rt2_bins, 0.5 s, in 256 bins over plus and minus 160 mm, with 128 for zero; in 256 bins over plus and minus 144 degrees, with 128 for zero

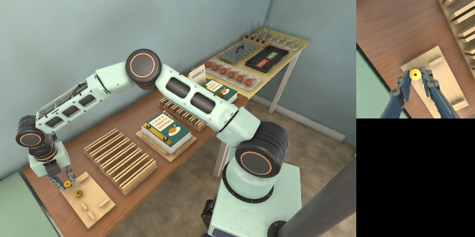R 620 162 43, 0 0 -100, -59 -81 0, 24. Base. Camera 122 378 744, 24 -68 -69, -93 -36 2

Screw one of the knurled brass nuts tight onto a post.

0 103 78 165 128 128 128 254 128 128 128
